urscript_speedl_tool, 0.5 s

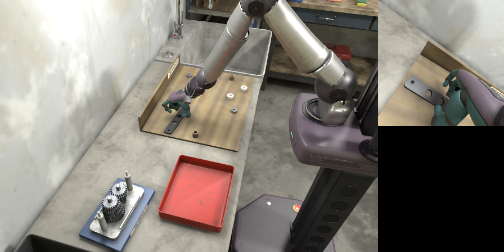R -38 801 927, 0 100 0, -91 0 42, 30, tips 16 16 107, 16 78 107, 7 44 74, -10 40 66, -22 39 59. Base. Camera 1697, 1 68 73, 100 -1 0

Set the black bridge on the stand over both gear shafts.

speedl(in_tool([0.001, 0.001, 0.044, 0.00, 0.00, 0.00]), a=5)
rq_move(179)
set_thumb([0.000, 0.004, 0.000])
set_index([0.001, -0.003, -0.001])
set_middle([-0.002, 0.000, 0.000])
set_ring([0.000, 0.000, 0.002])
set_little([0.002, 0.000, 0.000])
set_base([0.000, 0.000, 0.000])
